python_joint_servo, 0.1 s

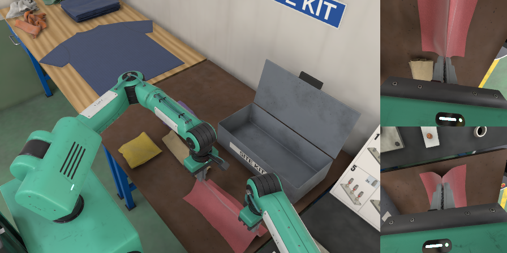R joints 103 54 -98 123 -83 88 -21, 476 -231 98, -1 0 -100, -100 2 1, 2. L joints 91 22 -85 112 92 -95 0, 471 12 98, 1 0 -100, -100 1 -1, 3. Torso joints 509. Base. Camera 49 -481 1012, 43 55 -71, 78 -63 -2
right.servo_j([1.790, 0.951, -1.717, 2.140, -1.444, 1.534, -0.374])
right.gripper.move(0.002)
left.servo_j([1.592, 0.384, -1.486, 1.963, 1.607, -1.652, -0.004])
left.gripper.move(0.003)
torso.move(0.509)
base.move(0.000, 0.000, 0.000)

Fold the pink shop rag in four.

right.servo_j([1.844, 0.954, -1.705, 2.151, -1.388, 1.565, -0.367])
right.gripper.move(0.000)
left.servo_j([1.629, 0.381, -1.457, 1.972, 1.658, -1.680, 0.014])
left.gripper.move(0.005)
torso.move(0.510)
